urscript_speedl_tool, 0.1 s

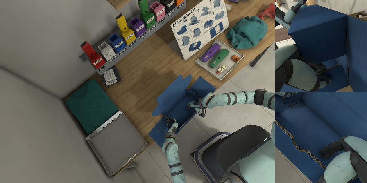R 126 1242 297, 4 94 -34, -77 25 59, 74, tips 12 -6 104, 18 83 106, 6 80 104. L -40 1220 243, -48 54 70, -77 13 -63, 0, tips 13 -34 104, 18 -44 105, 4 -45 105. Base. Camera 1268, -18 92 34, 98 19 0

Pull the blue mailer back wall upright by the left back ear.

speedl(in_tool([0.000, 0.000, 0.000, 0.00, 0.00, 0.00]), a=5) # right
rq_move(68) # right
set_thumb([0.000, 0.000, 0.000]) # right
set_index([0.000, 0.000, 0.000]) # right
set_middle([0.000, 0.000, 0.000]) # right
speedl(in_tool([0.000, 0.000, 0.000, 0.00, 0.00, 0.00]), a=5) # left
rq_move(255) # left
set_thumb([0.000, 0.000, 0.000]) # left
set_index([0.000, 0.000, 0.000]) # left
set_middle([0.000, 0.000, 0.000]) # left
set_base([0.000, 0.000, 0.00])
